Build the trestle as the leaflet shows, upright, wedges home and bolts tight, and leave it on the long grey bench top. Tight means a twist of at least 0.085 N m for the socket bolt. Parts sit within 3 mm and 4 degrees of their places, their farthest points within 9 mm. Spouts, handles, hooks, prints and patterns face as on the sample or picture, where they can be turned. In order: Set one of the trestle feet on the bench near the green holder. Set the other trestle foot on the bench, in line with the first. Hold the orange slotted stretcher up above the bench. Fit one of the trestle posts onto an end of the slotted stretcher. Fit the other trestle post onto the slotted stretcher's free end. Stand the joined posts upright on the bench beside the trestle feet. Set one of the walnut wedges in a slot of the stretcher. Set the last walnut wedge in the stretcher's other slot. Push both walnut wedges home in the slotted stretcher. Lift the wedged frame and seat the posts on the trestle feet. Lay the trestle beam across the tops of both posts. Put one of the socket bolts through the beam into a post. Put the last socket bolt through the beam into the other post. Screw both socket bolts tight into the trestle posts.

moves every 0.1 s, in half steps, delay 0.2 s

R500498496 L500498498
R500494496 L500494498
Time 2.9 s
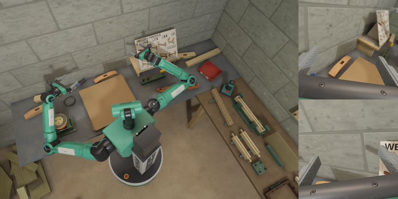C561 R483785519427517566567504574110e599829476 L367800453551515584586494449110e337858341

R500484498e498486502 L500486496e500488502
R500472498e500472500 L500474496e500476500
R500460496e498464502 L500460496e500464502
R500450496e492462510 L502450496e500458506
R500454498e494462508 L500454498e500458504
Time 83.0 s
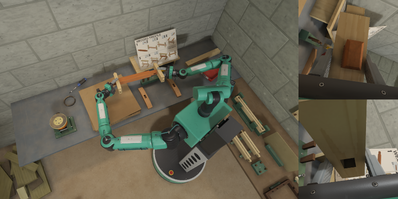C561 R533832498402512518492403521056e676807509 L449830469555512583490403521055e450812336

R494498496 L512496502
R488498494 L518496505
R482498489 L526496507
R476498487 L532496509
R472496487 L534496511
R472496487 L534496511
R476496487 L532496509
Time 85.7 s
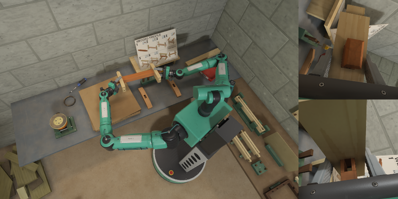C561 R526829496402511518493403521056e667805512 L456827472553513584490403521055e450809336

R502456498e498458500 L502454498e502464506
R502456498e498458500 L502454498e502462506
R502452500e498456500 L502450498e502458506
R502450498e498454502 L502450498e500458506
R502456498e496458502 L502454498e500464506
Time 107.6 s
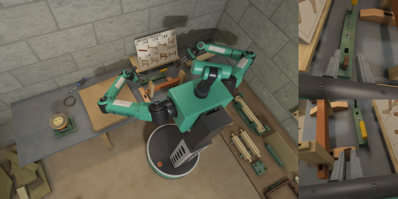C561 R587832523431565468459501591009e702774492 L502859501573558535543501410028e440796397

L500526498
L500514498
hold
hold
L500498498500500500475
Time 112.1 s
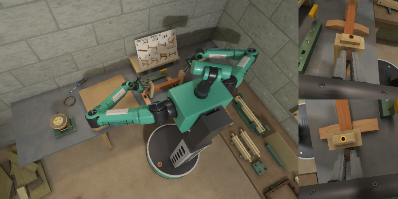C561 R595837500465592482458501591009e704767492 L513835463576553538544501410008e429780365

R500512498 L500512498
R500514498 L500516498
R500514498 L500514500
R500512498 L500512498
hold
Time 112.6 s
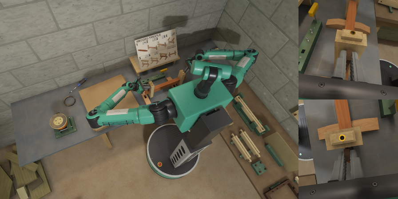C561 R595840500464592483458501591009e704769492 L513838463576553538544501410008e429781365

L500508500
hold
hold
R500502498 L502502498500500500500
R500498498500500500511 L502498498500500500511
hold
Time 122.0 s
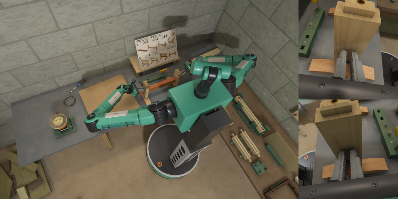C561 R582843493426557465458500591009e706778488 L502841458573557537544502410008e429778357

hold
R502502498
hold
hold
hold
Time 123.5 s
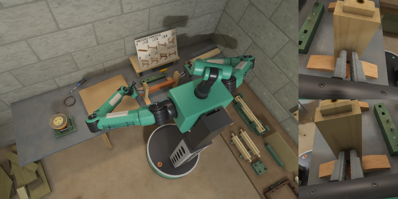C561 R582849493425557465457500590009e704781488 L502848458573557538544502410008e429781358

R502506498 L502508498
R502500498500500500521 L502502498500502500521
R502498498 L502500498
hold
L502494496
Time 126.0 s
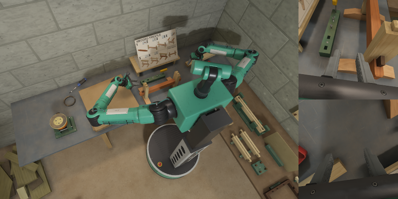C561 R617849534481598496404480480058e705769490 L490840474574557537543502410029e429781368

R546514555519440465506
R550512558515440462500
R550512558511440460506
R550510556507440458500
R550510554505442458500
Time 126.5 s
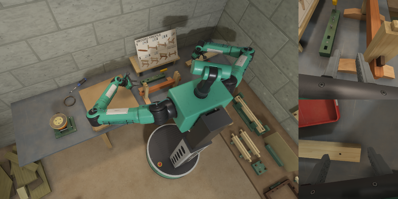C561 R631853552514598512434518427077e697768497 L490840474574557537543502410029e429781367

R550508554501444456500
R550506556497444454500e459494527
R552506556493446452500
R552506554490448450503
R552510552486450450500
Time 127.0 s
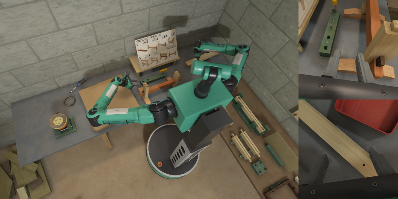C561 R644856567542587526490532406077e689768503 L490840474574557537543502410029e429781367

R552512552484452449500
R552522550482456447500
R549534544481462451500
R539546533485472462500
R529552523491482474500e450532512
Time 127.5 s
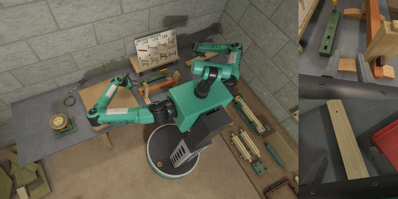C561 R658861581566567536541509409080e678771508 L490840474574557537544502410029e429781367

R516540510494490486500
R506524502
hold
hold
R500500498
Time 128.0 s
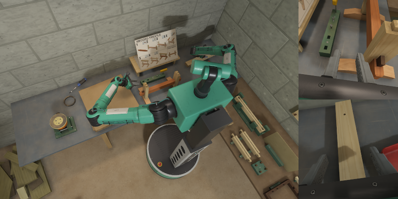C561 R662870584570560539549498413080e671776509 L490840474574557537543502410029e429781367

hold
R500502498500500500496
R502510498
R504522498500500500491
R508538500502500502500
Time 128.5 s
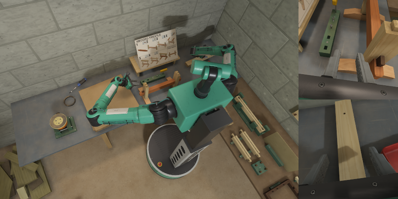C561 R662871584570560539549498413076e670776509 L490840474574557537543502410029e429781367

R510546502
R508538502
R502522502
R502508500
hold
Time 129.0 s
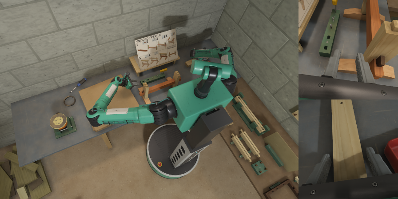C561 R663880585570560539549499413068e667783509 L490840474574557537543502410029e429781367

hold
R500498498500500500460
R500498498500500500460
R500498498500500500460
R500498498500500500490
R500498498500500500490
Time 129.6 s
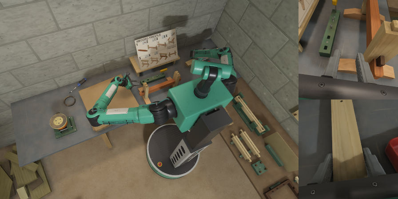C561 R663881585570560539549499413052e666784509 L490840474574557537543502410029e429781367

R500498498500500500490
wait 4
R500492498 L492504498
R500482496500498500500 L480510499
R500458492500494500500 L458520499
R500438484502490500500 L444528498
R495426460502480500500e564440492 L452526497
R492428434500472500500 L470516499
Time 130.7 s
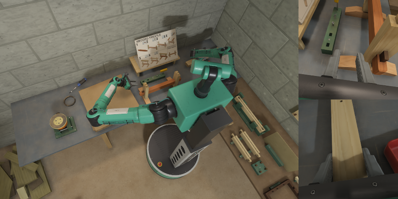C561 R663876584568560541552499415052e672778508 L484844474574557537543502410029e429782367

R489442410500464500500 L486506498
R489458396500462500500
R485464389498460500500
R483462391498462498500e580488444
R485460399500466498500
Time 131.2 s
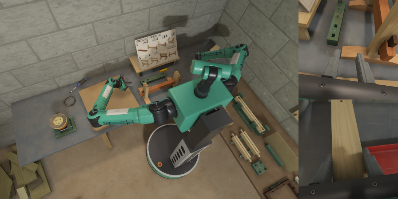C561 R660862564553560560575500434052e696765498 L478847474574557537543502410029e430783367

R489460414500472500500
R492470440500480500500
R495482466500490500500
R498492486
hold
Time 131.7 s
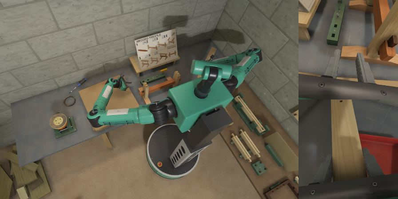C561 R657853543536561571589500455052e709763488 L478847474574557537543502410029e430783367

hold
hold
B500499501
B499493510
B498482527
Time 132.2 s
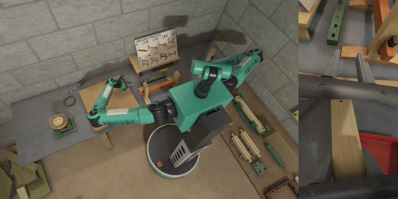C561 R657853542535561571590499456052e710763487 L478847474574557537543502410029e430783367

B497470545
B497462557
B497459561
B497461558
B497468549
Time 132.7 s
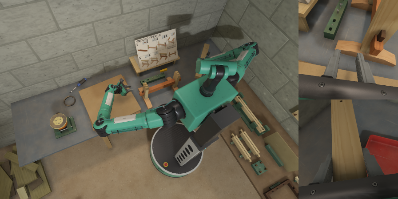C561 R644853556523561576596500471052e705763511 L478847460566557548557502418029e448783347

B498479533
hold
hold
hold
hold
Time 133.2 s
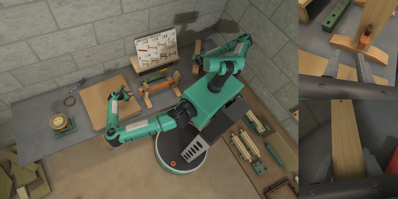C561 R634853564516561578598499481052e700763525 L479847452561557555565502424029e460783336

hold
hold
hold
hold
R498494496
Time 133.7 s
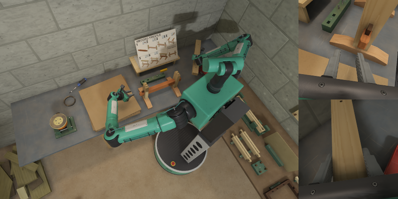C561 R634853564516561578598500481052e700763525 L479847452561557555565502424029e460783336

R494488494
R486476490
R469450481
R451424474
R441402472
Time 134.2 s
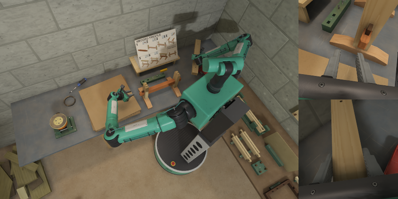C561 R631848562516561578598500480052e699762525 L479847452561557555565502424029e460783336

R439390476
R439384480e469468519
R441382482e461460523
R443380482
R441382482
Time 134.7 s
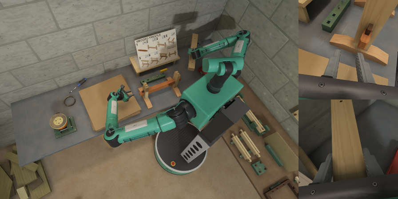C561 R615821557516561577598500480052e692755529 L479847452561557555565502424029e460783336

R441382480
R439384478502498500500
R437388474502492500500e443452516
R435394472502484500500e448448510
R433400470502470500500e466450503
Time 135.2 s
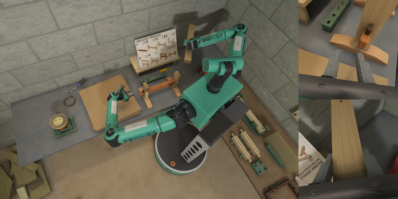C561 R598791552514561578598499482052e679744534 L479847452561557555565502424029e460783336

R429408466502456500500
R427416458502448502500
R426424450502444502500
R422436442502440500500
R418450431500440500500
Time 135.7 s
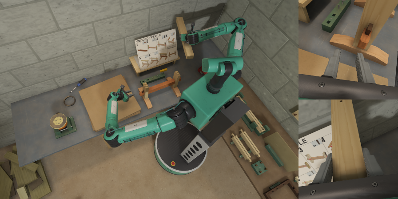C561 R579768542482561577598500522052e675734533 L479847452561557555565502424029e460783336

R418470421500440500500e478482501
R423488414502440502500
R431510408502440502500
R437530406500440500500
R445546408500440500500
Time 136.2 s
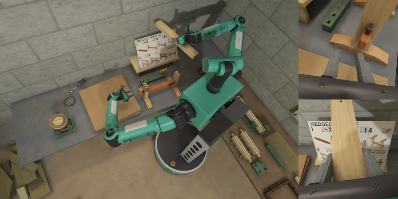C561 R558762521444561557571500570052e670731534 L479847452561557555565502424029e460783336

R453558411500440500500
R461570411498440500500e488540510
R469576413498440500500e488542508
R475582417498442500500e490546510
R480586423500442500500e486544508
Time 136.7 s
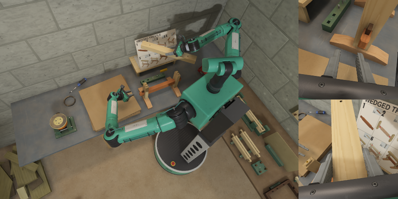C561 R545778498423561518523500597052e666740536 L479847452561557555565502424029e460783336

R484590427500442500500e484536508
R488594432498442500500e474528505
R494600440498450500500e468522507
R497600452500460500500e462520507
R501590466500474500500e466528505
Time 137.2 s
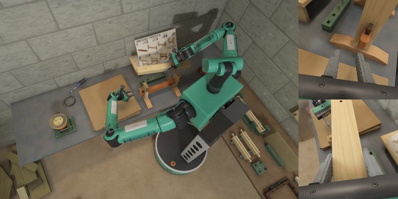C561 R540800480423561479474500597052e662748538 L479847452561557555565502424029e460783336

R503572480500486498500e474534503
R504542492e486524500
R506522496500498500500
hold
hold
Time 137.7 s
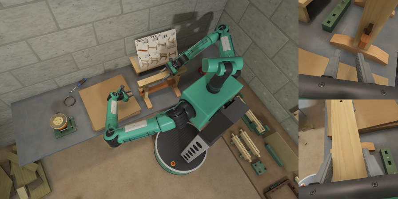C561 R540819474428561466458500591052e655755539 L479847452561557555565502424029e460783336

R502496500
hold
hold
R504500498
R504504500498500500500
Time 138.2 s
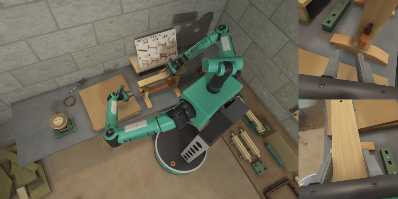C561 R540819474428561466457500591052e655756539 L479847452561557555565502424029e460783336

R504506500
R502508500
R502512498
R504514498
R504514498
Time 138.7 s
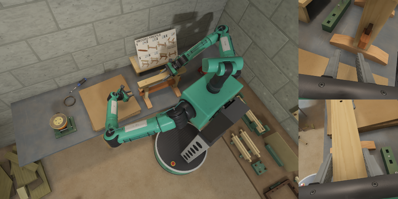C561 R540821474428561466458501591052e655756539 L479847452561557555565502424029e460783336

R502516500
R502514500
R502508500
hold
hold
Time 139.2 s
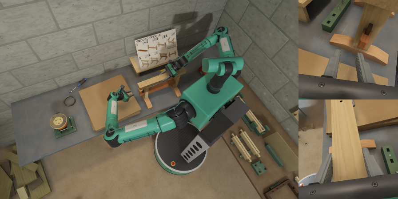C561 R540824474428561466457501591052e655760539 L479847452561557555565502424029e460783336

R502502500
R502500500500500500522
hold
R502498498
hold
hold
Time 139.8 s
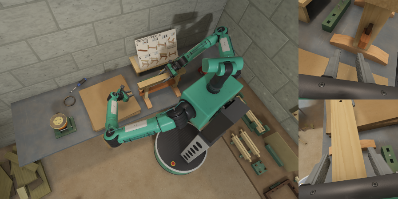C561 R540825475428560466457501591074e655760539 L479847452561557555565502424029e460783336

R502492498
R502484500
R502468502
R500452506500502496500
R491446522504510486500
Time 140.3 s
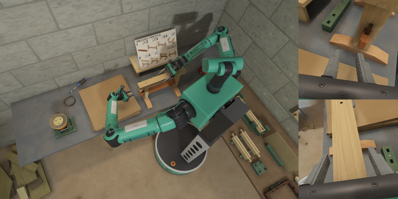C561 R540823474428560466457501590074e655758539 L479847452561557555565502424029e460783336

R483452543511516472495e458408495
R472478567515524458500
R465504587516530450488
R467528595514534444500
R471542595512534440488
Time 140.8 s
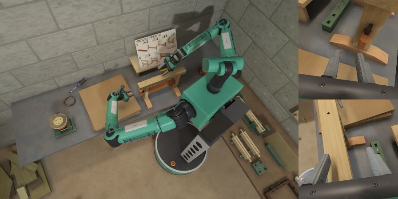C561 R535813486441578481471502596059e643735537 L479847452561557555565502424029e460783336

R479556589510534440500
R487568582506532442488e391508475
R500580570501528452500e409530479
R510590558501522462495e430550486
R525600539501512478500
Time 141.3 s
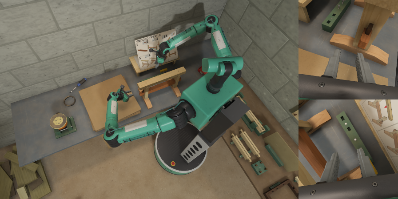C561 R528827510486599499501501600033e617733531 L479847452561557555565502424029e460783336

R531606521500506490500e494588510
R538610505e504586510
R536608495
R524594489
R514576492
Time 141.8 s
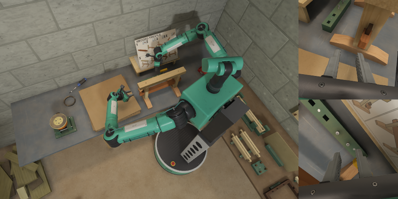C561 R535855517501600499510501600028e613752532 L479847452561557555565502424029e460784336

R508548496
R504524498
R502506500
hold
R502498500
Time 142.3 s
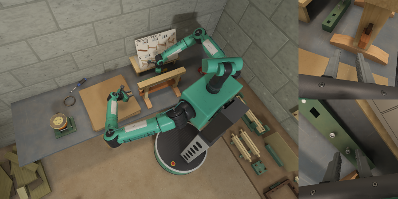C561 R537869515501600499510500600028e612760532 L478847452561557555565502424029e460783336

hold
R504500498500500500497
R504508498502500500497
R504518498e486508494
R502520498
R500516498
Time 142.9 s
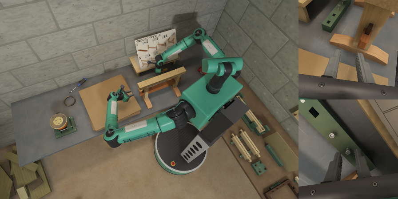C561 R538871515501600500509500600025e611760531 L479847452561557555565502424029e460783336

R502508500500498500500
hold
R504498500500500500500
R504498500500500500475
hold
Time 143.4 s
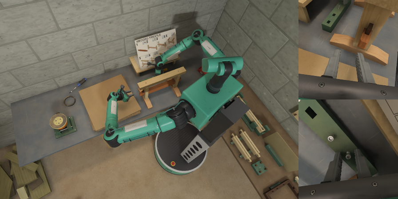C561 R538874515501600500509500600025e610762531 L479847452561557555565502424029e460783336

hold
hold
R502498498
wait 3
R502492500
R502484500
R502464500500502502500
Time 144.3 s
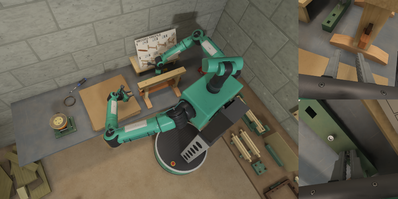C561 R538874515501600500509500600008e610762531 L479847452561557555565502424029e460783336

R500442500500502508500
R494418506501502518500e537452517
R486404512503504530500e551442518
R475394521505506542500
R467392529506508552500
